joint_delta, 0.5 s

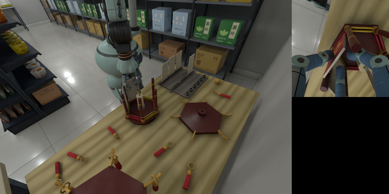R joints 42 27 132 9 21 -35, 253 -230 155, -3 4 -100, 96 -27 -4, 27, tips 0 -22 147, 19 11 146, -19 11 147. Torso joints 318. Base. Camera 649 -595 562, -47 55 -69, 81 58 -8

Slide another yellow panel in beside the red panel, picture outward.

R500477500492522509501t500500500i500500500m500500500 B500500500
